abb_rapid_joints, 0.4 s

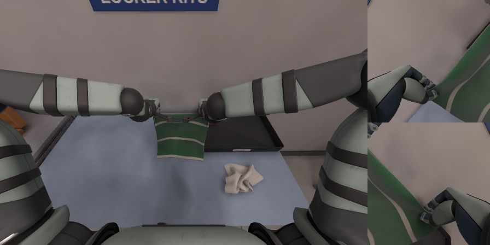R joints 144 11 47 120 50 16 11, 522 -78 1062, 23 0 -97, 97 0 23, 2, tips 12 26 105, 14 41 105, 3 41 106, -10 38 102. L joints 139 24 52 121 56 20 1, 528 118 1061, 23 0 -97, -97 0 -23, 2, tips 12 -26 105, 16 -40 105, 3 -40 106, -11 -39 103. Torso joints 739. Base. Head 0 50. Camera 132 0 1468, 64 0 -77, 0 -100 0
T_ROB_R: MoveAbsJ [144.5,11.2,46.5,119.7,50.0,16.1,11.1], vmax, fine, tool0;
T_ROB_R: g_MoveTo 2.0;
T_ROB_R: Set_thumb [11.7,26.4,104.5];
T_ROB_R: Set_index [14.4,41.0,104.9];
T_ROB_R: Set_middle [3.2,40.9,105.6];
T_ROB_R: Set_ring [-10.4,38.0,102.0];
T_ROB_L: MoveAbsJ [138.8,24.3,51.6,120.8,55.6,20.0,0.5], vmax, fine, tool0;
T_ROB_L: g_MoveTo 1.8;
T_ROB_L: Set_thumb [12.0,-25.7,105.1];
T_ROB_L: Set_index [16.4,-40.2,104.8];
T_ROB_L: Set_middle [2.8,-40.0,105.9];
T_ROB_L: Set_ring [-10.8,-38.7,102.6];
Set_torso [738.9];
Set_base [0.0,0.0,0.0];
Set_head [0.0,50.0];

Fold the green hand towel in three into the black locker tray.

T_ROB_R: MoveAbsJ [153.7,24.0,42.3,117.0,46.1,10.7,-5.2], vmax, fine, tool0;
T_ROB_R: g_MoveTo 0.0;
T_ROB_R: Set_thumb [14.2,43.6,98.8];
T_ROB_R: Set_index [16.1,30.9,100.8];
T_ROB_R: Set_middle [3.8,36.1,103.4];
T_ROB_R: Set_ring [-10.3,38.6,102.1];
T_ROB_L: MoveAbsJ [143.5,13.4,58.1,108.2,59.6,10.7,2.6], vmax, fine, tool0;
T_ROB_L: g_MoveTo 0.0;
T_ROB_L: Set_thumb [13.7,-43.6,99.5];
T_ROB_L: Set_index [16.3,-30.5,101.0];
T_ROB_L: Set_middle [3.8,-34.3,102.9];
T_ROB_L: Set_ring [-10.7,-39.0,102.4];
Set_base [-0.1,0.1,0.0];
